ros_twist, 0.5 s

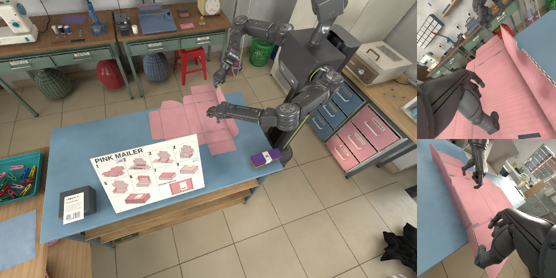R 463 -169 903, 0 -1 -100, 89 45 0, 25, tips 13 14 91, 13 65 91, 5 36 62, -8 34 56, -18 33 50. L 565 40 861, -1 0 -100, -25 97 1, 38, tips 13 -5 96, 13 -74 97, 6 -37 62, -9 -34 56, -18 -33 50. Base. Camera 870 713 1777, -21 -50 -84, -95 30 6

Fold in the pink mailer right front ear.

right_twist: {linear: {x: 0.000, y: 0.000, z: 0.000}, angular: {x: 0.00, y: 0.00, z: 0.00}}
right_gripper: {position: 0.024}
right_thumb: {thumb_x: 0.000, thumb_y: 0.000, thumb_z: 0.000}
right_index: {index_x: 0.000, index_y: 0.000, index_z: 0.000}
right_middle: {middle_x: 0.000, middle_y: 0.000, middle_z: 0.000}
right_ring: {ring_x: 0.000, ring_y: 0.000, ring_z: 0.000}
right_little: {little_x: 0.000, little_y: 0.000, little_z: 0.000}
left_twist: {linear: {x: -0.002, y: 0.000, z: -0.017}, angular: {x: 0.00, y: 0.00, z: 0.00}}
left_gripper: {position: 0.038}
left_thumb: {thumb_x: 0.000, thumb_y: 0.000, thumb_z: 0.000}
left_index: {index_x: 0.000, index_y: 0.000, index_z: 0.000}
left_middle: {middle_x: 0.000, middle_y: 0.000, middle_z: 0.000}
left_ring: {ring_x: 0.000, ring_y: 0.000, ring_z: 0.000}
left_little: {little_x: 0.000, little_y: 0.000, little_z: 0.000}
cmd_vel: {linear: {x: 0.000, y: 0.000}, angular: {z: 0.000}}
